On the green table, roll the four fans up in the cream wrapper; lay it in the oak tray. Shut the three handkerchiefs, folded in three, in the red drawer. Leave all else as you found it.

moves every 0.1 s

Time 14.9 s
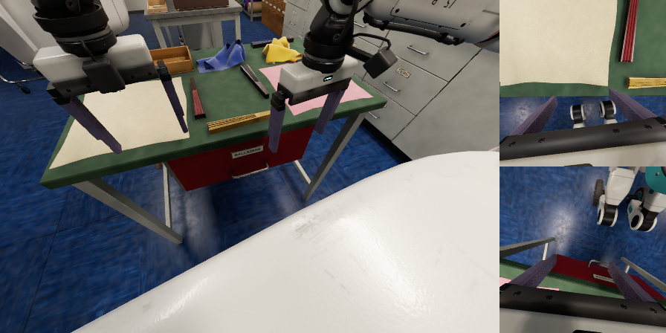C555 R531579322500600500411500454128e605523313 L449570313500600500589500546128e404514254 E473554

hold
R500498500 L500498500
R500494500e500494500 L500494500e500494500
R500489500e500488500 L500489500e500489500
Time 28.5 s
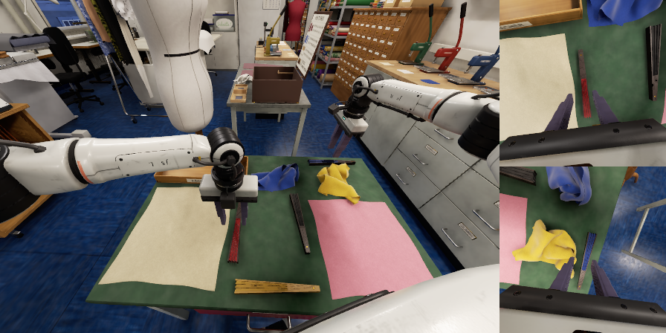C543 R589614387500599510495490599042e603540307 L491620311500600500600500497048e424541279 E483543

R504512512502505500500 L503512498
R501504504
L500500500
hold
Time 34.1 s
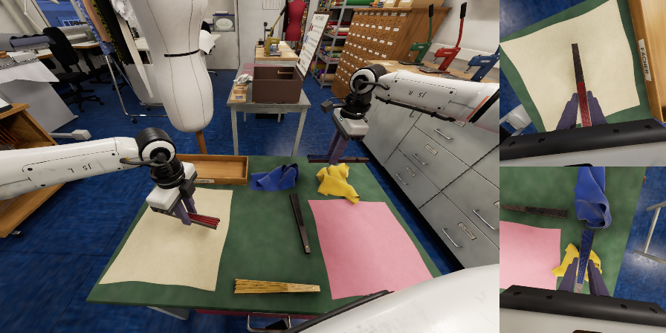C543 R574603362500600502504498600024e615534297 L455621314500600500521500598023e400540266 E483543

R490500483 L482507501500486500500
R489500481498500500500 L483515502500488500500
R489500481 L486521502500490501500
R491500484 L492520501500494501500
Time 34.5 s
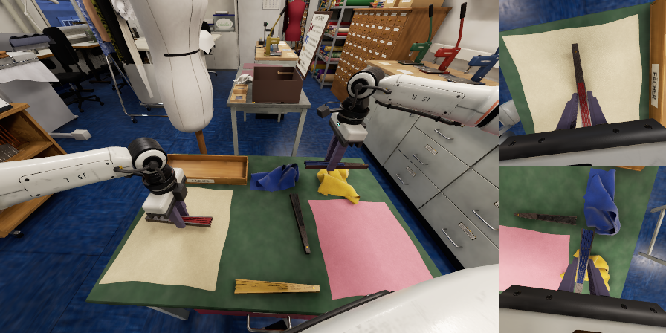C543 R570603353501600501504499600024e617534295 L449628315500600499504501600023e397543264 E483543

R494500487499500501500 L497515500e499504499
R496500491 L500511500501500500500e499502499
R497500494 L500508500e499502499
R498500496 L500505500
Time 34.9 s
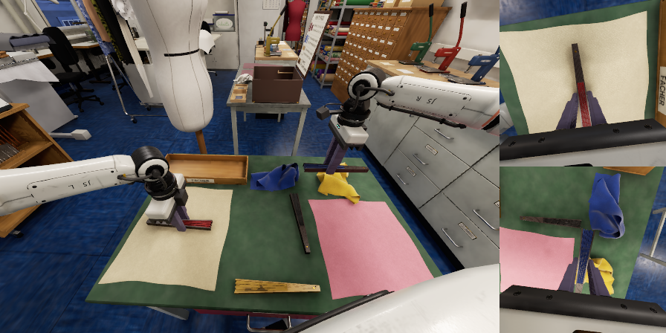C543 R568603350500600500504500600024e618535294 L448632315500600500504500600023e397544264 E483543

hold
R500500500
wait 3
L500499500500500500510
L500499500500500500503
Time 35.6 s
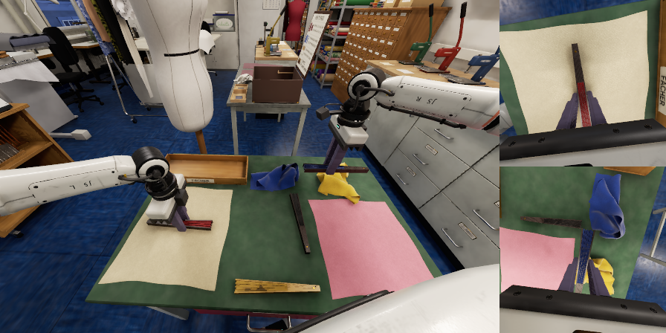C543 R568603350500600500504500600024e618535294 L448632315500600500504500600023e397544264 E483543

L500500500500500500510
hold
L500500500500500500503
L500497500
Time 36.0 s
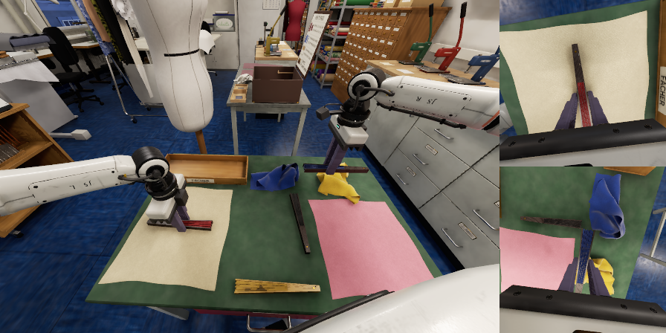C543 R568603350500600500504500600024e618535294 L448632315500600500504500600026e397544264 E483543

L501492500500500500512
L501485500
L502481500
L503484499
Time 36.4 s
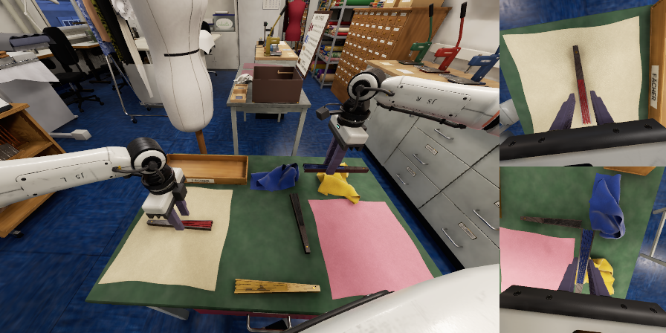C543 R568603350500600500504500600024e618535294 L449626315500600500504500600038e396541264 E483543

L505488498
L511492495
L518494490
L526495486
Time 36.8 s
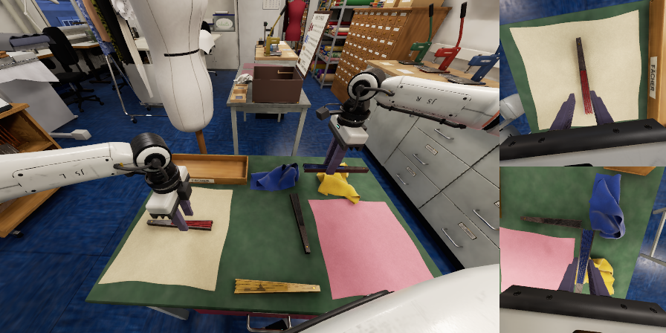C543 R568603350500600500504500600024e618535294 L455622312500600500504500600038e398539265 E483543

L531496483
L536496479
L540496476499500499503
L543497474
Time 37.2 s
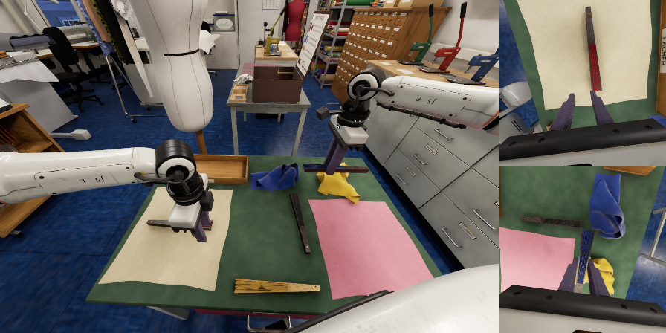C543 R568603350500600500504500600024e618535294 L472620302500600500504500600038e404539269 E483543

L544498473
L544498473500500500500
L543498473e533497515
L541498474e532498513
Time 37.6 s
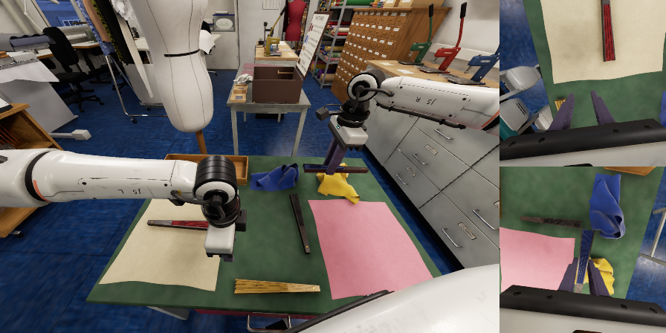C543 R568603350500600500504500600024e618535294 L491620291499600500504500600041e417539276 E483543

L539498475e532499511
L534499477
L530500480
L524502482
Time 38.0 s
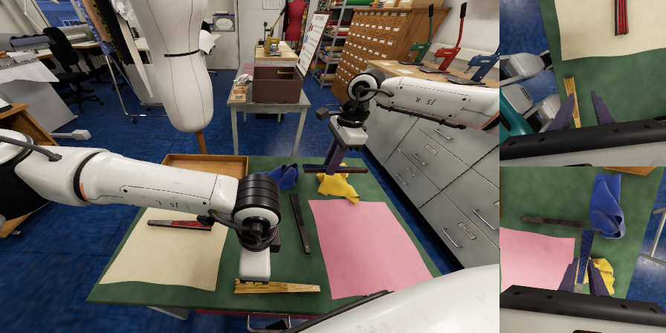C543 R568603350500600500504500600024e618535294 L505619282499600500504500600041e431538280 E483543

L520505485
L517510486500499499500
L516514487
L513514489499499500500
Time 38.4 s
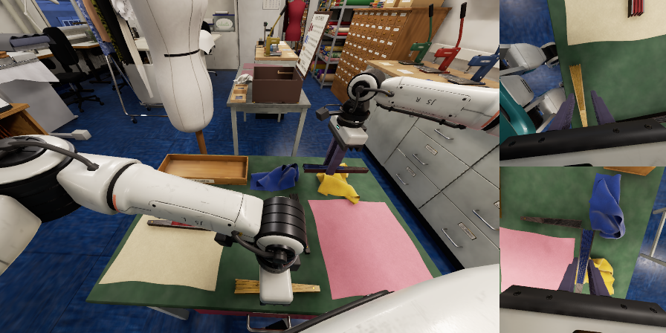C543 R568603350500600500504500600024e618535294 L514624275500600500502500600041e439541282 E483543

L509512492
L505507496
hold
hold
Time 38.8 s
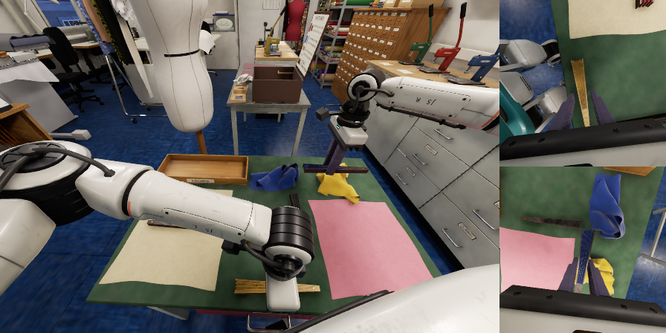C543 R568603350500600500504500600024e618535294 L515627273500600500502500600041e442543282 E483543

L501506499
L502513498
L502515498
L502513499
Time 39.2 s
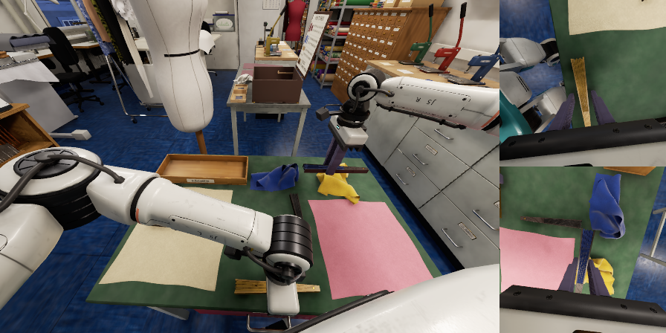C543 R568603350500600500504500600024e618535294 L516631273500600500502500600041e443546282 E483543

L501508499
hold
hold
hold
L500500501500500500469
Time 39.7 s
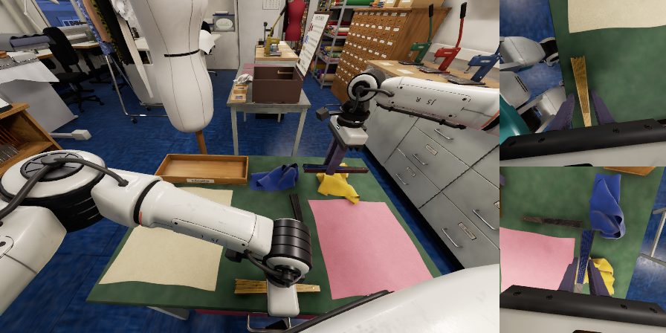C543 R568603350500600500504500600024e618535294 L516633272500600500502500600041e444547282 E483543

hold
hold
hold
hold
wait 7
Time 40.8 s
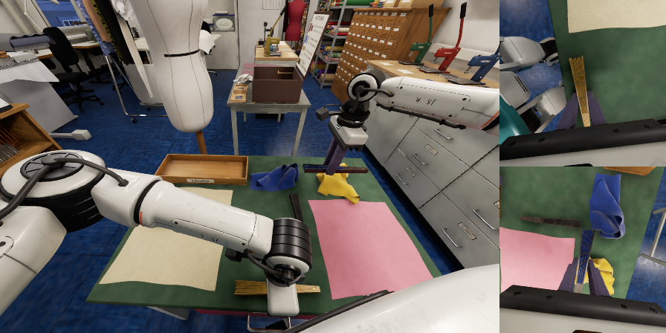C543 R568603350500600500504500600024e618535294 L516633273500600500502500600023e444547282 E483543

L497487502
L493474505
L490474507
L488482508
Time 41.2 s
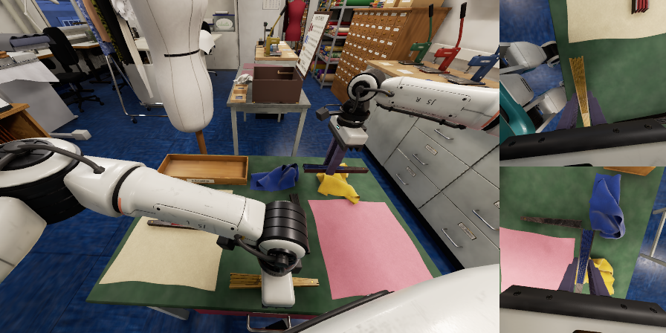C543 R568603350500600500504500600024e618535294 L513624275500600500502500600023e440542282 E483543

L482490510
L476495513
L469497515
L463497516
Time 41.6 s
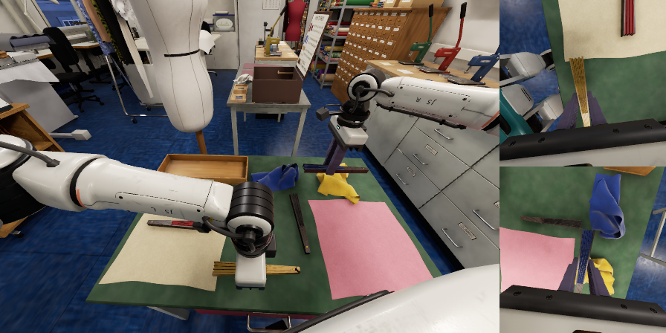C543 R568603350500600500504500600024e618535294 L501622281500600500502500600023e429540280 E483543

L458498518
L455499520
L453499520501501500500
L451498520
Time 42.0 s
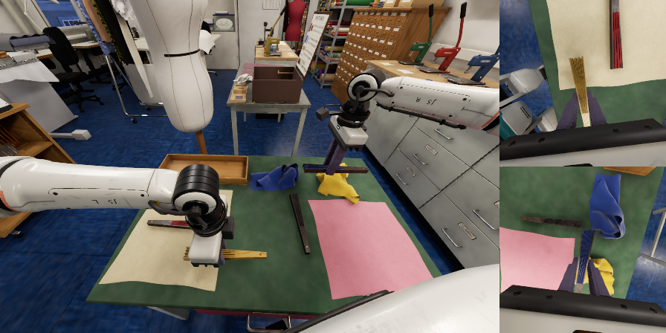C543 R568603350500600500504500600024e618535294 L481621289501600500503500600023e411538273 E483543

L451498520
L452499520
L455500519
L458500518500500501500e479496482
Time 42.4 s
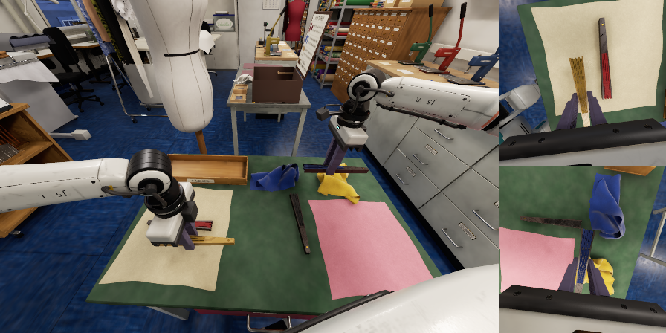C543 R568603350500600500504500600024e618535294 L460621298501600500503500600023e396538263 E483543

L463499516
L467499514
L473503511
L478506509
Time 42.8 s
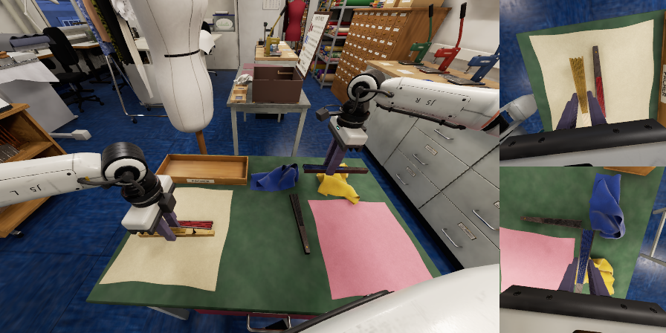C543 R568603350500600500504500600024e618535294 L446622303500600500503500600023e390538257 E483543

L481511508
L485516507
L491517505
L496513503
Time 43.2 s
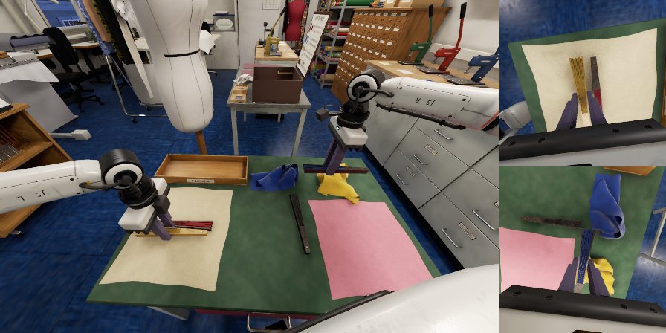C543 R568603350500600500504500600024e618535294 L441628306500600500503500600023e388541255 E483543

L500511500
L501510500
L500509500
L500507500
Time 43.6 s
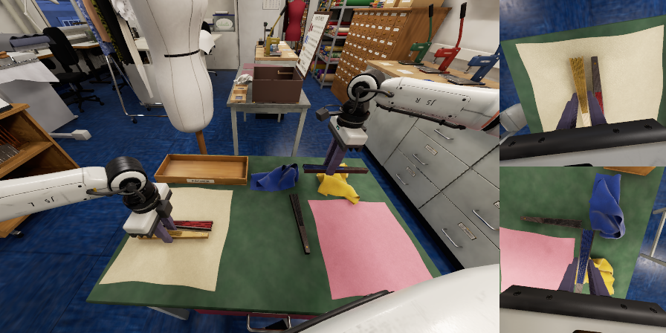C543 R568603350500600500504500600024e618535294 L441633306500600500503500600023e388543256 E483543

hold
hold
hold
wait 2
R499500499 L500500500500501500510
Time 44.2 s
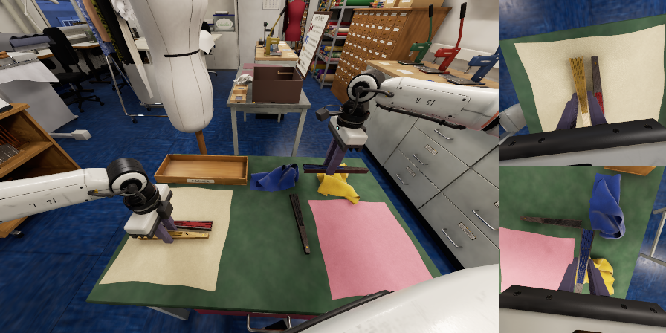C543 R568603350500600500504500600024e618535294 L441633306500600500503500600023e388544256 E483543

L500500499
R499500499 L500500499500500500506
R498500499
R496500499 L500498500
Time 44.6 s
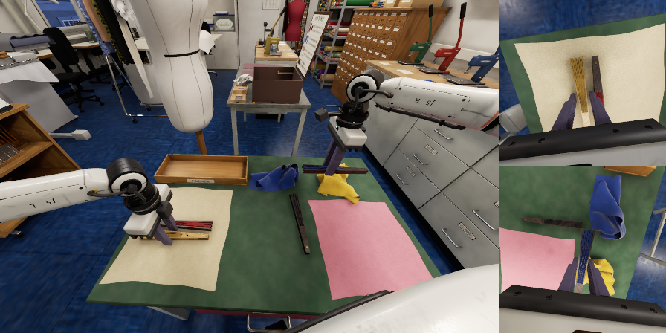C543 R567603349500600500504500600024e618535294 L441633306500600500504500600033e388544256 E483543

R493500498 L500495500
R488500495 L500489500
R482501493 L499484499
R477501492 L499482499
